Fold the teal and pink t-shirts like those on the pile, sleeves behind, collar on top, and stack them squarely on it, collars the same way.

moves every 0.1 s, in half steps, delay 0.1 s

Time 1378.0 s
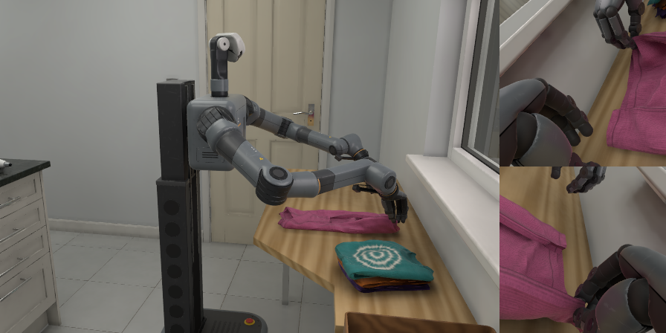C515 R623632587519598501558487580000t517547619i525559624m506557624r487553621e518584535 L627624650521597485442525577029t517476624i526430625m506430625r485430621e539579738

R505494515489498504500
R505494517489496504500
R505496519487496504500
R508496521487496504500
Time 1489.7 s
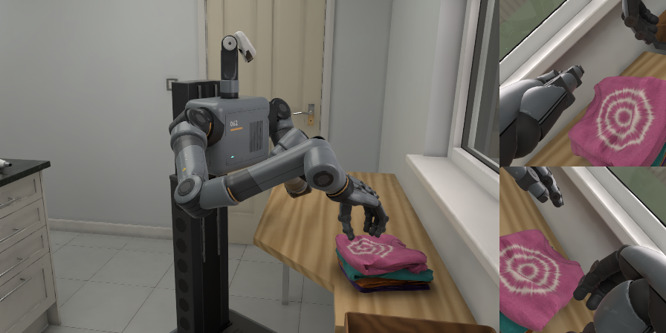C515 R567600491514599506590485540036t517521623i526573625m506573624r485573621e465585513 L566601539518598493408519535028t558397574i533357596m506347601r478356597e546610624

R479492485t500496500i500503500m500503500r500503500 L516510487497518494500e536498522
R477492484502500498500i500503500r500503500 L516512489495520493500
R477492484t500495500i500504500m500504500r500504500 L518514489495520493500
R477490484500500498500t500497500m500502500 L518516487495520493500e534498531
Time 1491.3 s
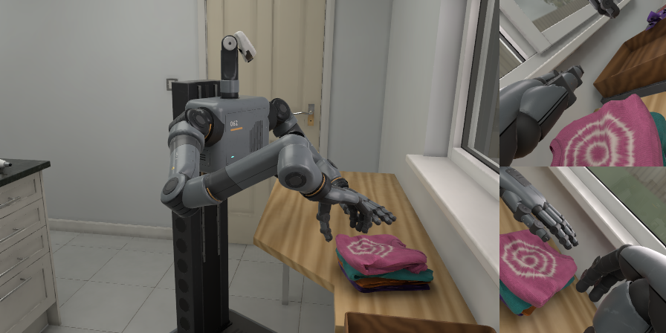C515 R554595481519598509589479540060t517508623i527585625m506585624r484585621e457584511 L579616527523590463454544577028t558397574i533357596m506347601r478356597e570608650

L507524491491520497500
L505526491493520497500
L505526491494518499500
L505524493494516499500
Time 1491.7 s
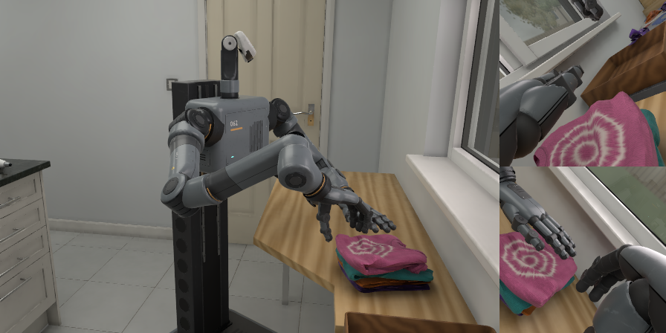C515 R554595481519598509589479540060t517508623i527585625m506585624r484585621e457584511 L581622524519587455467549581028t558397574i533357596m506347601r478356597e572607654

L505522493494514499500
L503520493496512499500
L501518496496512501500
L501516496496510501500
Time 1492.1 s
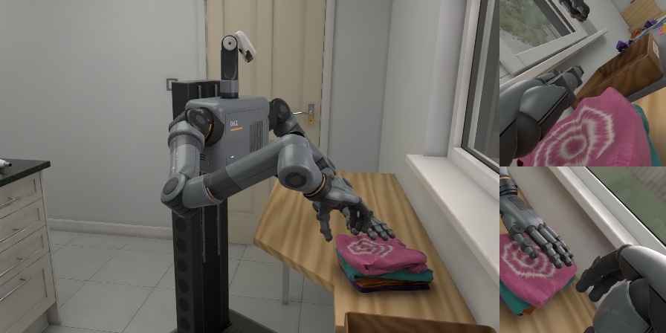C515 R554595481519598509589479540060t517508623i527585625m506585624r484585621e457584511 L582627522514585450477552582028t558397574i533357596m506347601r478356597e572607655

L502516498496508499500
L500512498498508498500
L500508498
hold
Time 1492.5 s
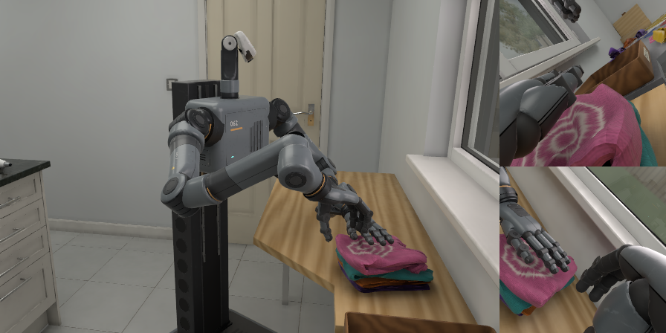C515 R554595481519598509589479540060t517508623i527585625m506585624r484585621e457584511 L582630521511584447483554583028t558397574i533357596m506347601r478356597e573606656

hold
hold
L500502502
L500506500
L500510500
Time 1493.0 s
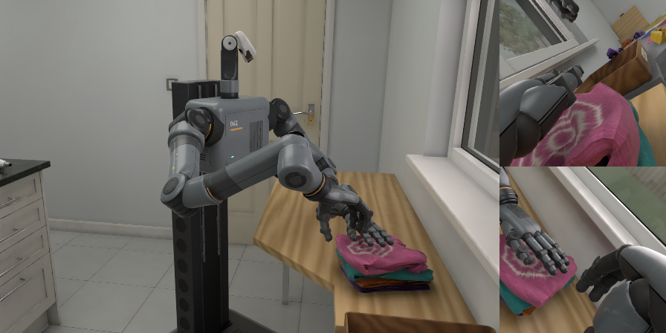C515 R554595481519598509589479540060t517508623i527585625m506585624r484585621e457584511 L582631521511584447484554583028t558397574i533357596m506347601r478356597e573606656

L500510500
L500510500
L500510500
L498512500
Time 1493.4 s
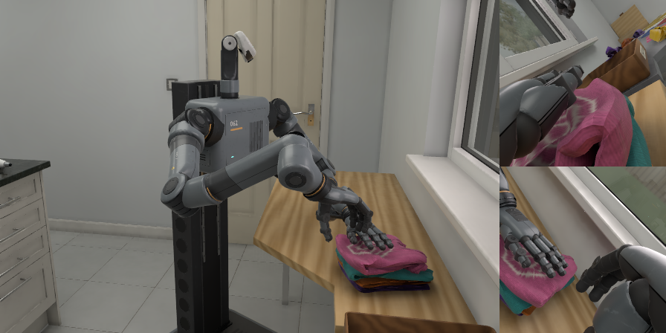C515 R554595481519598509589479540060t517508623i527585625m506585624r484585621e457584511 L582633521511584447484554583028t558397574i533357596m506347601r478356597e572607656

L500512500
L500512500
L500512500
L500510500
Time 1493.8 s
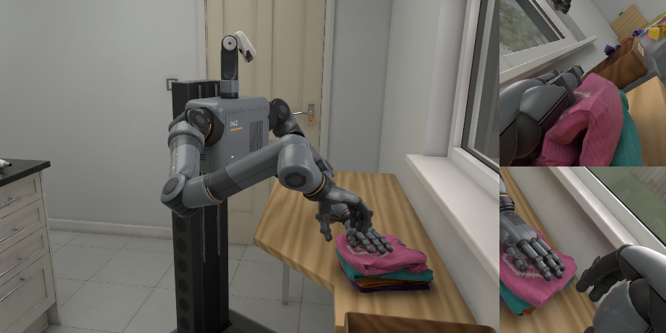C515 R554595481519598509589479540060t517508623i527585625m506585624r484585621e457584511 L582636521511584447484554583028t558397574i533357596m506347601r478356597e570609656

L500510500
L500510500
L500510500
L500510500
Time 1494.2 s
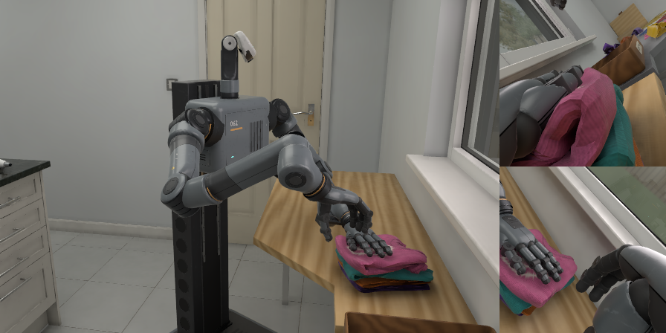C515 R554595481519598509589479540060t517508623i527585625m506585624r484585621e457584511 L582638521511584447484554583028t558397574i533357596m506347601r478356597e569610655

L500512502500500502500
L500512502
L500512500
L500510500
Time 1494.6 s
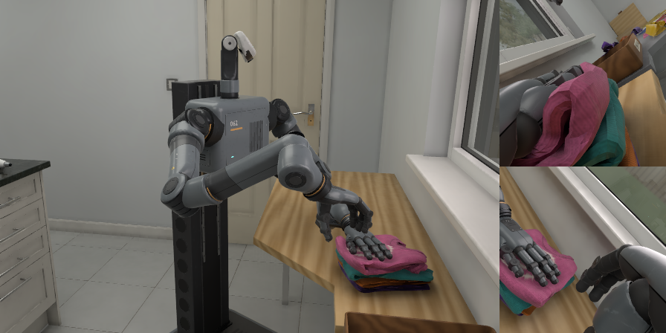C515 R554595481519598509589480540060t517508623i527585625m506585624r484585621e457584511 L582641521510584447483554583028t558397574i533357596m506347601r478356597e568610655

L500510500
L500512500
L500512500
L500512500
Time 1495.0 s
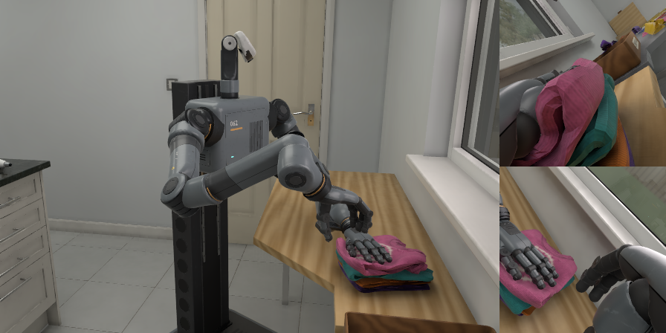C515 R554595481519598509589479540060t517508623i527585625m506585624r484585621e457584511 L582643521510584447483554583028t558397574i533357596m506347601r478356597e566611655

L500512500
L500514500
L500514500
L500516500
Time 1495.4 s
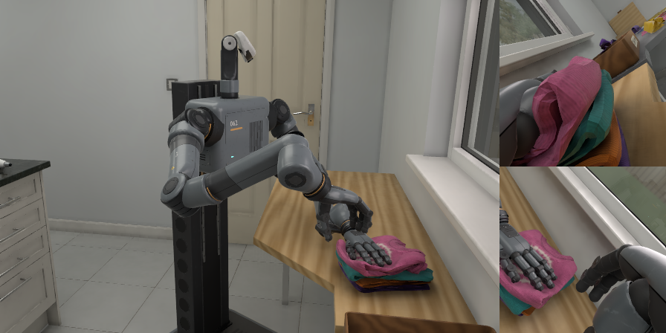C515 R554595481519598509589479540060t517508623i527585625m506585624r484585621e457584511 L582645521510584447483554583028t558397574i533357596m506347601r478355597e565612655

L500518500
L500520500
L500524500r500501501
L502500500i500501501
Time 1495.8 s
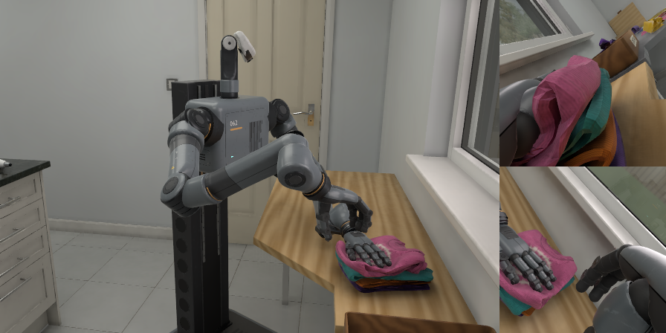C515 R554595481519598509589479540060t517508623i527585625m506585624r484585621e457584511 L582646521509584447483554583028t558397574i533357596m506347601r478355596e564613654

hold
Lr500501501
hold
hold
